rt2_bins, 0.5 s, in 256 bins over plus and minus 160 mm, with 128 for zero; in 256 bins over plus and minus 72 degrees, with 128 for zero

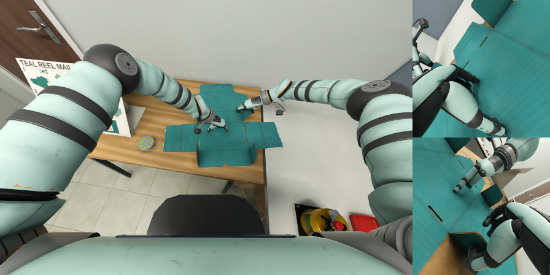R 574 -187 42, 16 21 -96, -7 98 20, 25, tips 13 13 91, 13 65 91, 5 37 62. L 488 -58 11, 9 2 -100, -6 100 2, 57, tips 13 7 104, 13 -88 104, 5 -37 62. Base. Head 0 53. Camera 123 -1 580, 50 0 -87, 0 -100 0

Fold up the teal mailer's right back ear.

0 127 171 123 128 128 128 177 128 128 128 128 128 128 128 128 128 128 128 128 128 128 128 86 128 128 128 128 128 128 128 128 128 128 128 128 128 128
